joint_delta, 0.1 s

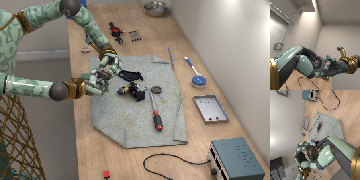R joints 101 3 63 52 8 -42 63, 480 149 264, -24 95 19, 42 28 -86, 13, tips 14 23 90, 14 60 91, 5 37 62. L joints 124 6 -26 102 -55 99 89, 482 155 264, 26 -94 -22, -88 -13 -46, 40, tips 10 -13 104, 21 -66 105, 5 -66 105. Torso joints 758. Camera 1055 -571 912, -42 67 -61, 83 56 5

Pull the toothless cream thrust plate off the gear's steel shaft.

R500499500500500501501487t500511496i502487495m500500498 L500499501501501500499485t508459483i497522494m500522492
